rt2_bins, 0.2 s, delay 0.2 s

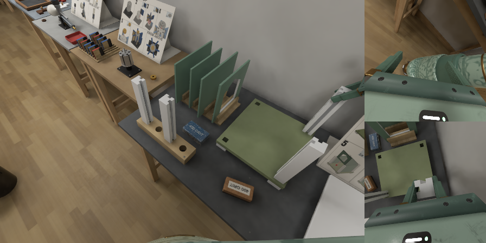R 531 -553 1046, 37 37 -85, 71 -71 0, 36. L 109 351 746, 54 -58 -62, -41 -82 40, 110. Base. Head -2 52. Camera 108 -3 1475, 61 -3 -79, -4 -100 0

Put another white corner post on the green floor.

0 128 128 129 128 127 128 112 128 128 128 128 128 128 0 128 128 128 128 128
